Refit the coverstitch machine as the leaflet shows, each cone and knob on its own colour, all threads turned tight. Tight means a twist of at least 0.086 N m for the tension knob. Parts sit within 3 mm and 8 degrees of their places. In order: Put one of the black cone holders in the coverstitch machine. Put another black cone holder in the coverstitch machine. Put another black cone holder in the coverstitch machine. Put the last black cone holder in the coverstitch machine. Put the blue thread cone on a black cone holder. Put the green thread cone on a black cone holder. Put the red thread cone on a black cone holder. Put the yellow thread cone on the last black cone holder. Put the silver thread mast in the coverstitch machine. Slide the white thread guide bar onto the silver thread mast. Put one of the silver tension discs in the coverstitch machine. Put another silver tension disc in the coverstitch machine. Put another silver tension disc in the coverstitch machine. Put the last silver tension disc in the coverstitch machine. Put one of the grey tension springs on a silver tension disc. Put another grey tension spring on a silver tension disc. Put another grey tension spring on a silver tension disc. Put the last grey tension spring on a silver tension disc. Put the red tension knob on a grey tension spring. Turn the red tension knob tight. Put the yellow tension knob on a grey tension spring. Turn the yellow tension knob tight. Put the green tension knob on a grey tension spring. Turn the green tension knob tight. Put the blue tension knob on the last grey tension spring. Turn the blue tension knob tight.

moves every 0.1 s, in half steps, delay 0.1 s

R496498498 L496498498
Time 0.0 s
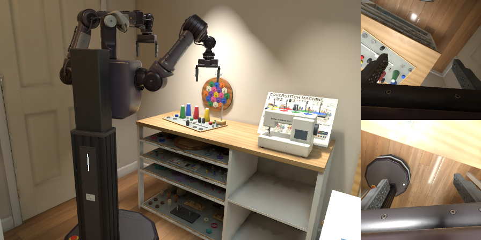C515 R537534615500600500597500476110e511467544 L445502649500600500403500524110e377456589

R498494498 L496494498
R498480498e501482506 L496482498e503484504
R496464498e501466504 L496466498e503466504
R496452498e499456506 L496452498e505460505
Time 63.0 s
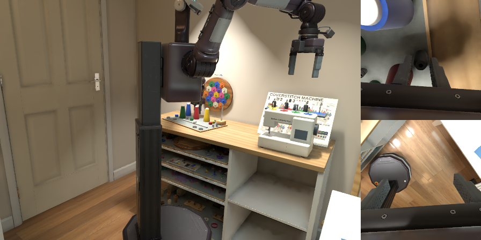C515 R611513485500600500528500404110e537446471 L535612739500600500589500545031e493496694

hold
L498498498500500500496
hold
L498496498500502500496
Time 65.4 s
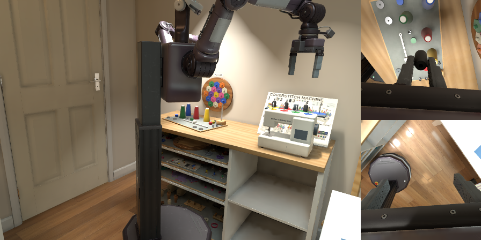C515 R611513485500600500528500404110e537446471 L524542723500600500590500543023e468458675

hold
hold
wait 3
L498500500
hold
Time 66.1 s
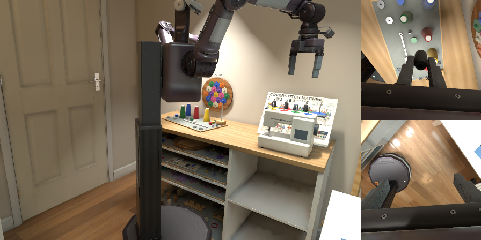C515 R611513485500600500528500404110e537446471 L524542724500600500590500543023e468458675

hold
hold
B500500498
B500500492
B501500484
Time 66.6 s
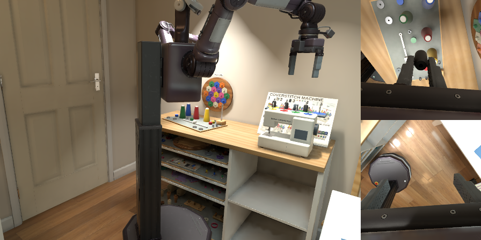C515 R610513483500600500527500404110e536446471 L527543723500600500591500541023e469458675

B502499476
B502499468
B502499460
B502499453
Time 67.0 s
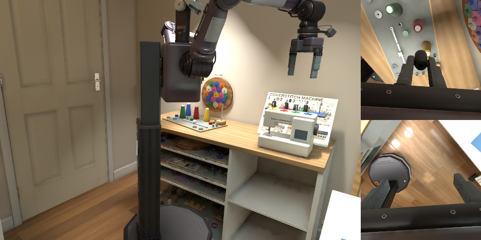C515 R604513472500600500518500402110e528446466 L542543718500600500594500533023e481458676

B503499446
B503499440
B503498435
B504498431
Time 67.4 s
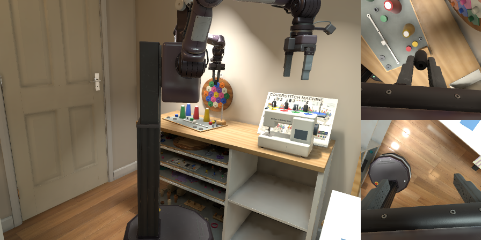C515 R587513452500600500500500400110e511446460 L572543705500600500599500515023e503458674

B504498427
B504498424
B504498421
B504498420
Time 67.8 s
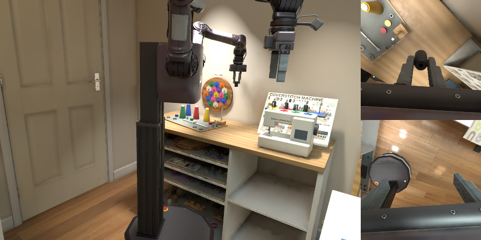C515 R556513428500600500473500404110e489446456 L609543676500600500599500488023e531458666

B504498420
B504498421
B504498422
B504498424
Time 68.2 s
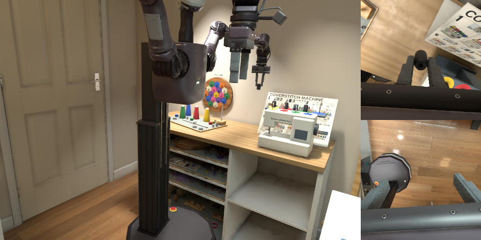C515 R528513415500600500453500412110e465446458 L633543646500600501594500467023e558458651

B504498427
B503498431
B503498435
B503499441
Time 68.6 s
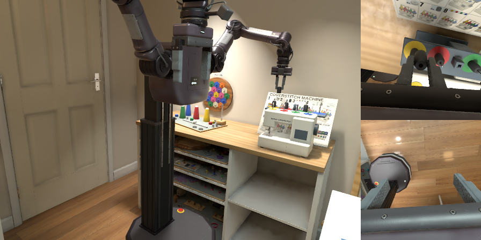C515 R497513409500600500435500424110e445446464 L649543612500600501585500447023e577458633

B503499447
B502499454
B502499461
B502499468
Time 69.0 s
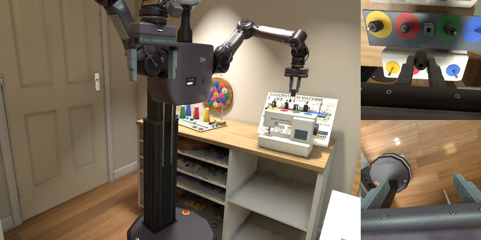C515 R476513409500600500425500434110e432446471 L656542587500600501576500435023e588458618

B502500476
L498498502 B501500485
B500500493
hold
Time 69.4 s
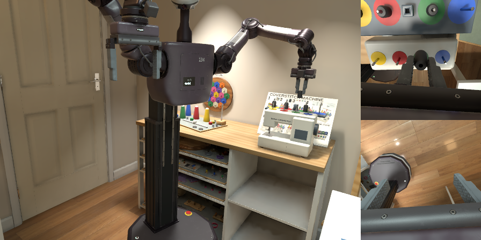C515 R468513409500600500421500438110e428446474 L658542578500600501573500431023e592458613

hold
hold
hold
L512500501
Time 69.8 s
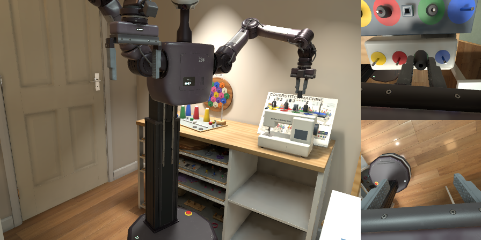C515 R468513410500600500421500438110e428446474 L658542578500600500573500432023e592458613

L532504504
L554508505
L570510505
L580512504
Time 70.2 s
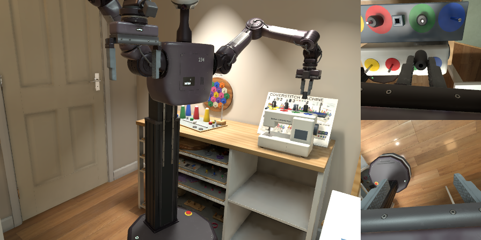C515 R468513410500600500421500438110e428446474 L669544579500600500573501432023e599460605

L580512504
L568510504500502498500
L554506503
L536502502
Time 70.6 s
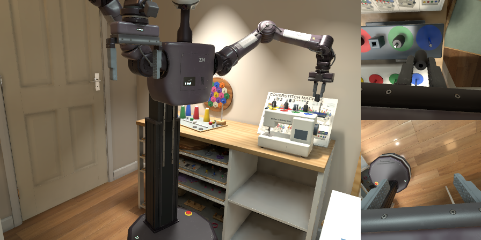C515 R469513410500600500421500438110e428446474 L685547580500600501572501431023e608465591

L522500501
L508498501
hold
hold
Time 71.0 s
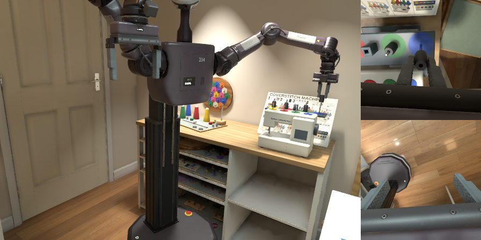C515 R468513410500600500421500438110e428446474 L689547580500600501572500431023e610467588

hold
hold
L498502502
L498504502498500500500
L496506501
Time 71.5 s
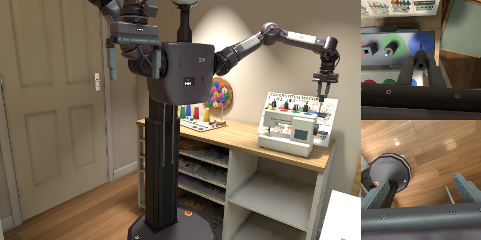C515 R468513410500600500421500438110e428446474 L689548580500600500572500431023e610468588

L496506501
L496508501
L496510500
L498506500
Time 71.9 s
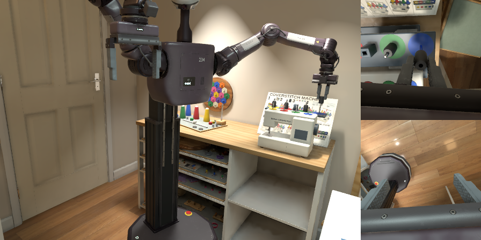C515 R468513410500600500421500438110e428446474 L689550580500600500572500431023e611468589

hold
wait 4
L496496501
hold
hold
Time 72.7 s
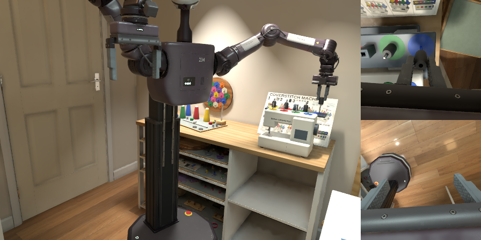C515 R468513410500600500421500438110e428446474 L689551580500600500572500431023e611468589

hold
L496512500
L496526500
L496536501
L496538501
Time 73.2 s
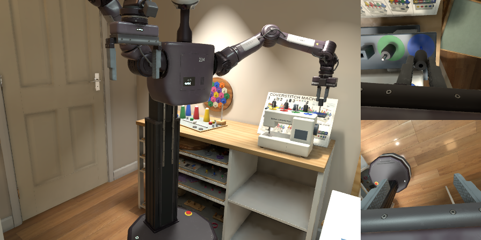C515 R468513410500600500421500438110e428446474 L689556580500600500572500431023e611470591

L496534501
L496526501
L496520501
L496512501500500500505
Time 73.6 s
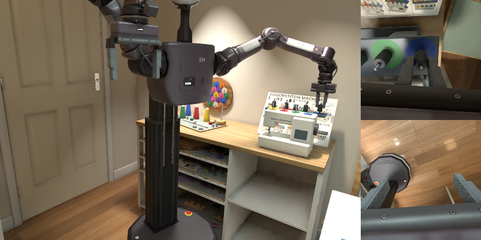C515 R468513410500600500421500438110e428446474 L689562580500600500572500431023e613473592

L496504501
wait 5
L496498500500500500524
hold
hold
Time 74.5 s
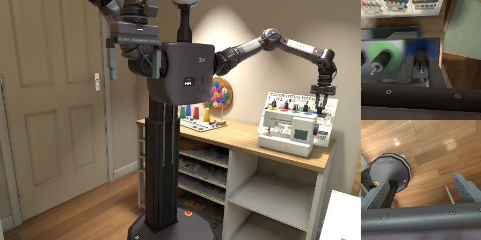C515 R468513410500600500421500438110e428446474 L689563580500600500572500431023e613474592

hold
hold
hold
L496488500
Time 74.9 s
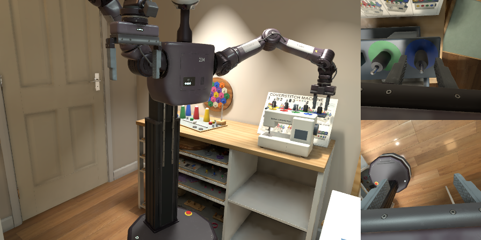C515 R468513410500600500421500438110e428446474 L688564580500600500572500431047e613474592

L492472499
L474462497
L446458493
L424458493
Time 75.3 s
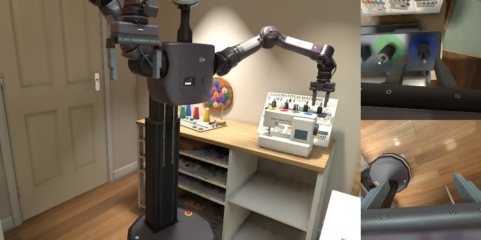C515 R468513410500600500421500438110e428446474 L681556578500600500572500431047e609469596

L408464496
L408472496
L420478496
L440484498
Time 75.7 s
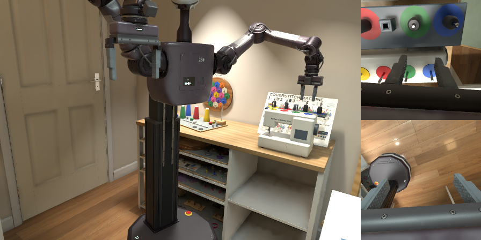C515 R468513410500600500421500438110e428446474 L664550577501600500572499431047e598464611

L458490499
L476494499500502502500
hold
L496498501
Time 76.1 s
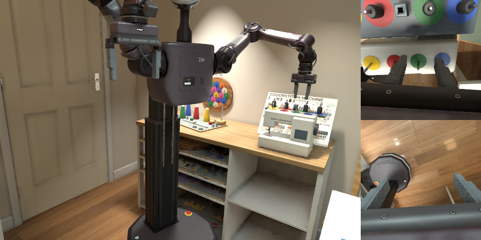C515 R468513410500600500421500438110e428446474 L659549577500600500572500430047e595463614

hold
hold
B500500502
B500500507
B500500515
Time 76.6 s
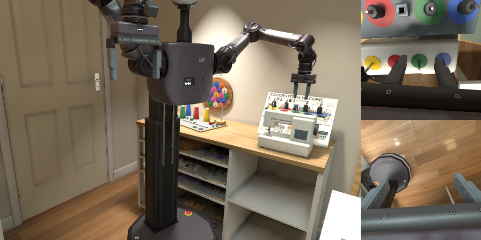C515 R470513409500600500422500437110e429446473 L658549579500600500573500431047e594463615

B500500523
B500500530
B500500537
B500500544
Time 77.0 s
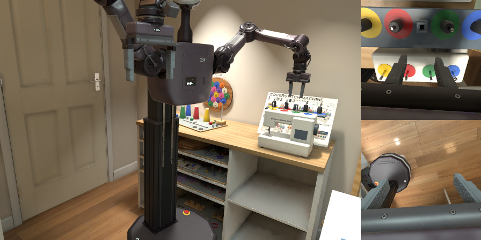C515 R483513408500600500428500431110e436446468 L656549593500600500578500438047e588463624

B500500550
B499500556
B499500561
B500500566
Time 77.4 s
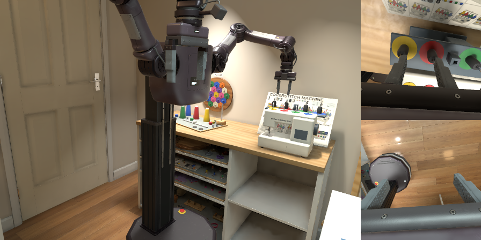C515 R512513409500600500443500418110e452446460 L645549625500600499589500454047e575463640

B500500570
B500500574
B500500577
B499500579
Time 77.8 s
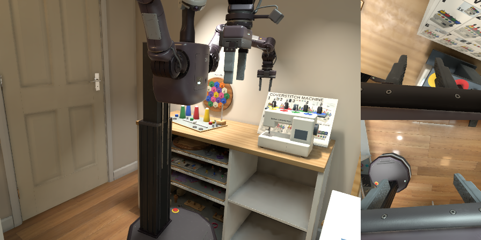C515 R541513416500600500461500408110e475446453 L628549654500600499596500473047e553463657

B499500580
B500500581
B500499581
B499499580
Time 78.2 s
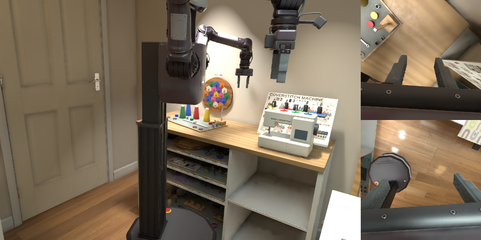C515 R574513433500600500485500401110e501446452 L598549685500600499600500498047e526463669

B499500578
B500500575
B500500573
B500500570
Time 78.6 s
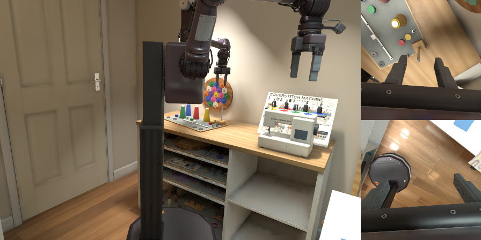C515 R600513456500600500509500400110e524446457 L564549707500600499598500522047e498463674

B500500565
B500500559
B500500554
B500500549
